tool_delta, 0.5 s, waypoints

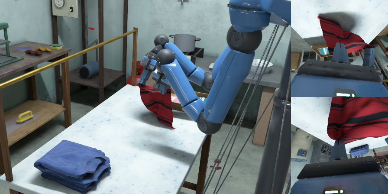R 11 567 1522, -39 86 -32, 69 4 -73, 2. L 110 566 1415, 4 86 51, -83 -26 50, 2. Base. Camera 759, 2 39 92, 100 -5 0

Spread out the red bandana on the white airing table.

R486505567494519497499 L561496527507518509498 B500500500
